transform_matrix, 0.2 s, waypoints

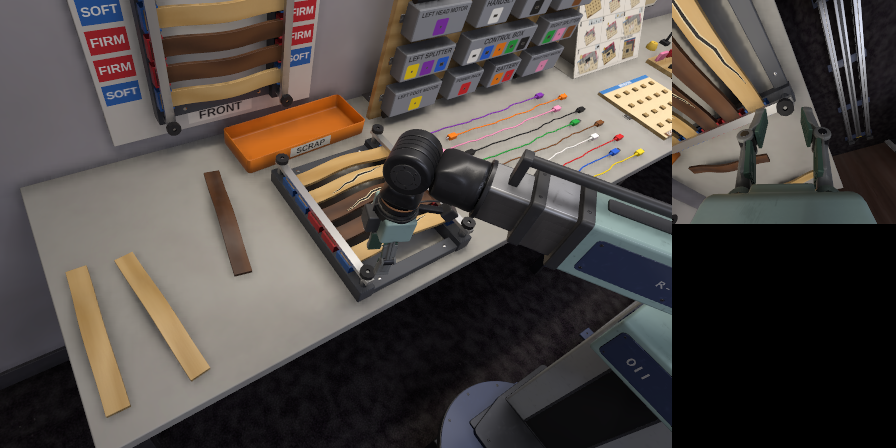R 344 -441 889, 0 0 -100, 38 93 0, 44. Base. Camera 726 -148 1517, -43 -47 -77, -84 53 14
matrix: -0.926 0.376 -0.003 0.344 0.376 0.926 0.002 -0.441 0.004 0.001 -1.000 0.889; gripper: 0.044
base: 0.000 0.000 0.000

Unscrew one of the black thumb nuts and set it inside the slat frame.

matrix: -0.930 0.369 -0.003 0.355 0.369 0.930 0.002 -0.442 0.003 0.001 -1.000 0.854
